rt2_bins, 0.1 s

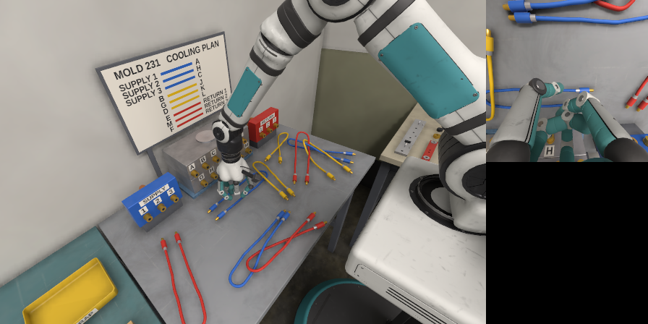R 558 121 101, -4 6 -100, 80 60 0, 29, tips 0 -22 147, -13 4 120, 13 18 147, -13 18 147, 20 7 92. Base. Camera 140 459 678, 57 -53 -63, -73 -68 -9

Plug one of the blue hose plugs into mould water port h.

0 143 133 124 131 130 101 209 128 128 128 128 128 128 128 128 128 128 128 128 128 128 128 128 128 128
